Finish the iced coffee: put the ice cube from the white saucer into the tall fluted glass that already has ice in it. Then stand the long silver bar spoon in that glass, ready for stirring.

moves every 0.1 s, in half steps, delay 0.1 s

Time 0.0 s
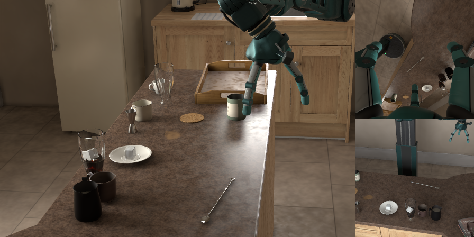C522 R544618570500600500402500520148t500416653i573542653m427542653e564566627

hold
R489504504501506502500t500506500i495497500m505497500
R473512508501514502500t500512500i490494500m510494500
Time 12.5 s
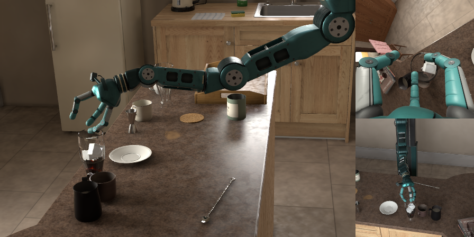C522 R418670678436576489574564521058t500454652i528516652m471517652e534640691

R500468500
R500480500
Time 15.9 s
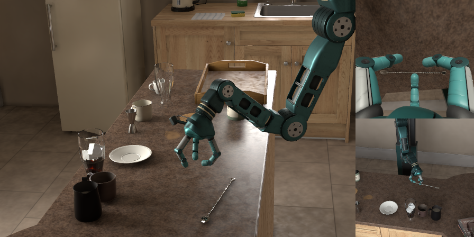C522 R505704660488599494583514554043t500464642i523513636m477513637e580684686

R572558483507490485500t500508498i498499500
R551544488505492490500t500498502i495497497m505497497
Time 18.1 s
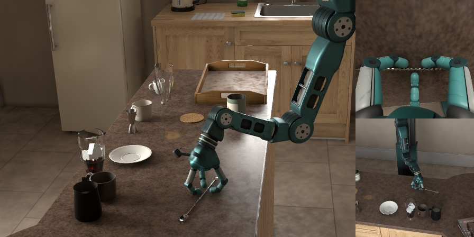C522 R509726658500600500581500559032t500476636i521512636m479512636e584686686

Rm499501501
Rt500502501i498499501m502499501
Rt500504501i496498501m504498501
R500506500t500505500
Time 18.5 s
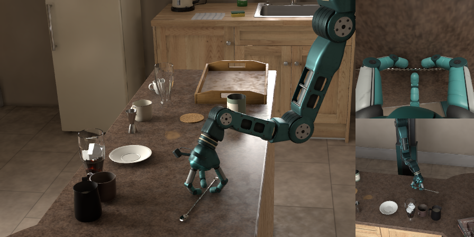C522 R509726658500600500581500559032t500476636i521512636m479512636e584686686

Rt500504500i496498500m504498500
Rt500503500i496497500m504498500
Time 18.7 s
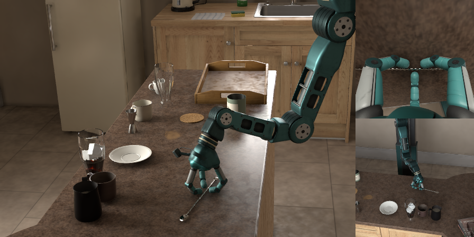C522 R509726658499600500581500559026t500479636i519511636m482511636e584686686

Rt500503500i496498500m504498500
Rt500503500i496498500m504498500
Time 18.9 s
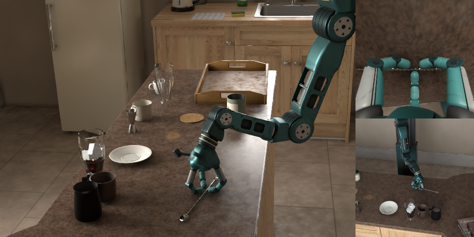C522 R509726658499600500581500559021t500481636i517510636m484509636e584686686

Rt500503500i496498500m504498500
Rt500503501i496498501m504498501
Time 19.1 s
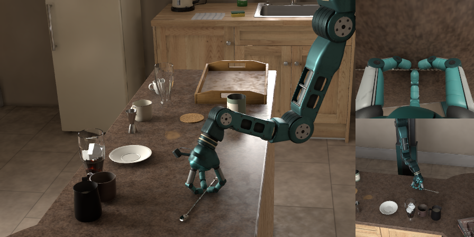C522 R508726658499600500581500559017t500483636i514508636m486508636e584686686

Rt500504501i496498501m503498501
Ri496498501m504498501
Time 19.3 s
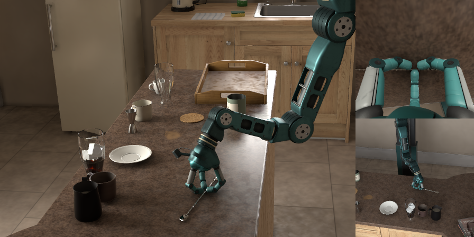C522 R508726658499600500581500559012t500485636i512507636m488507636e584686686

Rt500504500i496498500m504498500
Rt500504500i496498500m500500501
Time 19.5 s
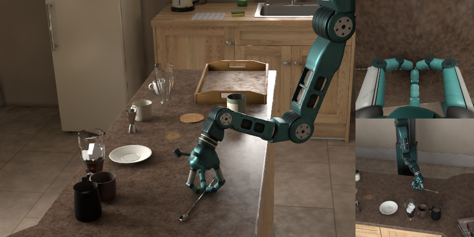C522 R509726658499600500581501559007t500487636i510506636m490506636e584686686

Rt500505500i496497500m499500500
Rt500505500i495497500
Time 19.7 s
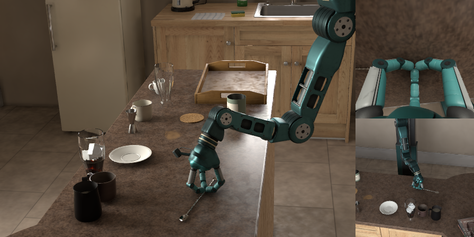C522 R509725658499600500581501559005t500489636i509505637m490506637e584686686

Rt500505500
Rt500501499i498499499m503498499
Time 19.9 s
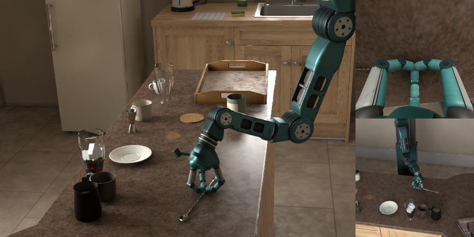C522 R508725658499600500581501559003t500492637i507504637m489506636e584686686

Rt500502497i496498496m506497496
hold
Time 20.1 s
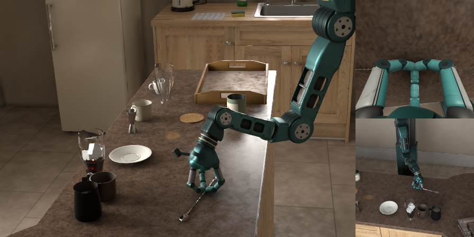C522 R508725658499600500581501559002t500493637i507504637m489506637e584686686

Rt500503498i495497497m506497497
hold
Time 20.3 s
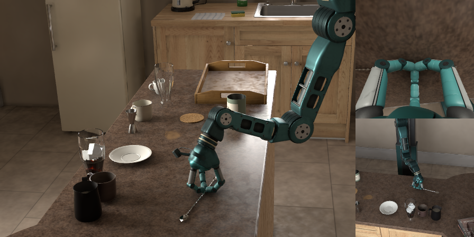C522 R508726658499600500581500559002t500492636i507504636m489506636e584686686

hold
R502496499
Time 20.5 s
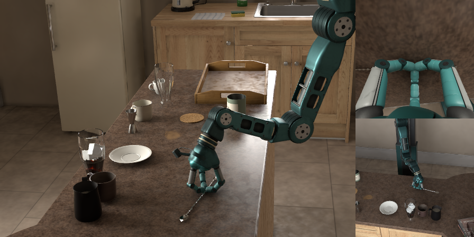C522 R508726658499600500581501559002t500492636i507504636m489506636e584686686

R502486499
R494476500501498502500
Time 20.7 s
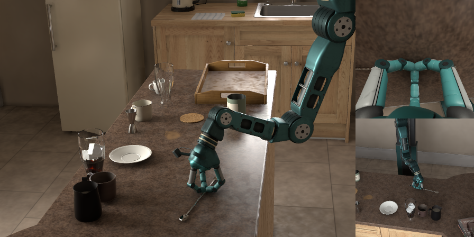C522 R509725658500600500581500559002t500492636i507504637m490506636e584686686

R486472503504492505500
R474462505510484509500
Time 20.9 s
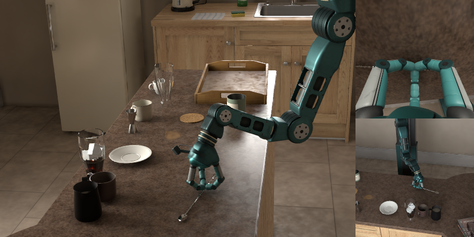C522 R508722658499600501580500560002t500492637i507504637m490506637e583685686

R462452505514478514500i495497496
R455446504516474515500t500504497m507496496
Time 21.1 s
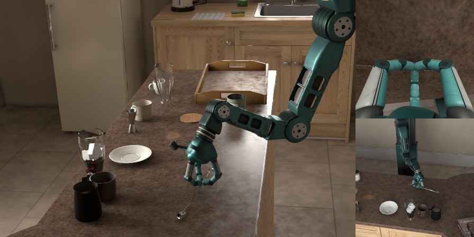C522 R505718659494600505576501565002t500492637i507504637m490506637e581684685

R455444504519472517500i494496495m508496495
R455442505519472519500t500505496
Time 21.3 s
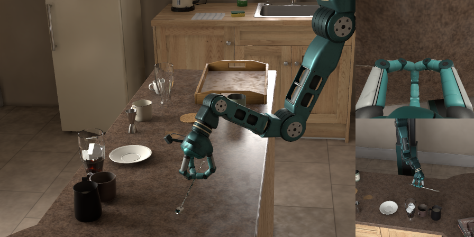C522 R499712660488599510569501572001t500492637i507504636m490506637e577683684

R456442507518472519500i493496494m509495494
R455442505517472517500
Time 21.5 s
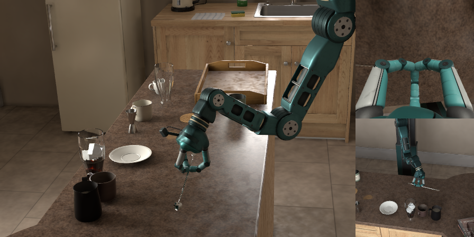C522 R494706660479597515561500579001t500492637i507504636m490506637e574681683

R455442505519472517500t500506496i492495494
R456442507519472519500t500505496i493496494
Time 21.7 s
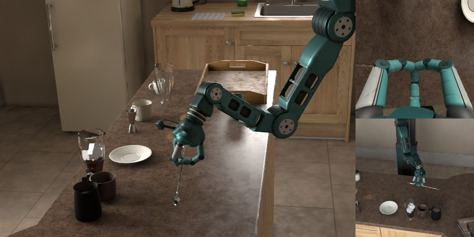C522 R489700661472594519552499585001t500492636i507504636m490506637e570679682

R456442507520474520500
R456442507519474519500i492496494
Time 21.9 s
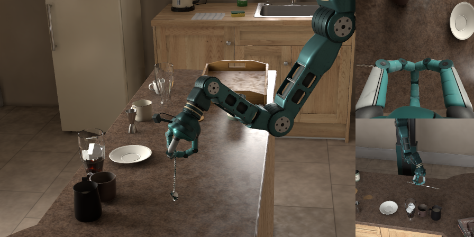C522 R484693662463590522543496590001t500493636i507504636m490506637e567677681

R455442505518474519500
R456444507518474519500
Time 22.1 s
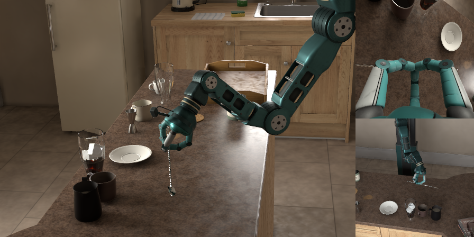C522 R479687663454586524535492593001t500493636i506504636m490506637e564675680

R456444507520474520500
R456444507520474520500
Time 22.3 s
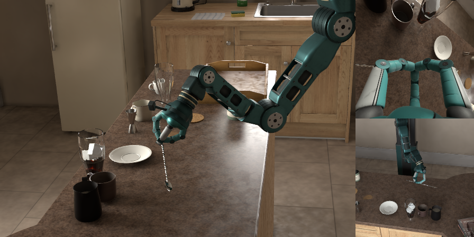C522 R474681663446580525526488596001t500493636i506504636m490506637e561673680

R456444507520474520500
R456444507519474519500t500506495i492495493
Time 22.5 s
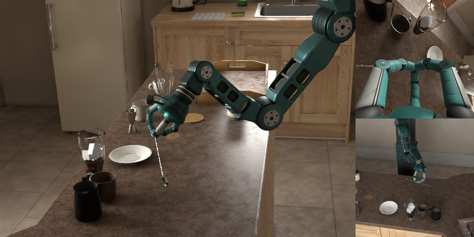C522 R469675664437574525518482597001t500493636i506504636m490506637e559671680

R456444507522476520500t500505496i492496494
R454444508522476520500t500506495i491495493m510494493
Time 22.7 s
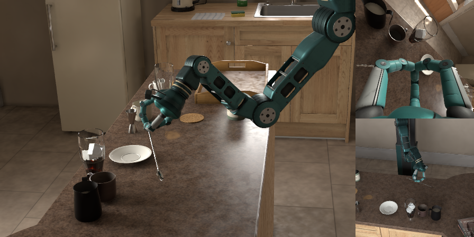C522 R464668665430567524510476597001t500493636i507504636m490506637e556668680

R454444508520476520500t500505496i492496494m509495494
R456444507520476520500
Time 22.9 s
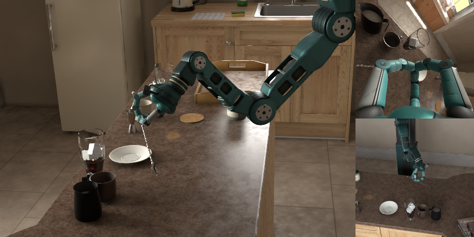C522 R459662665423560523504469595001t500493636i506504636m490506637e553666680

R457446509522476520500
R455444510522476520500
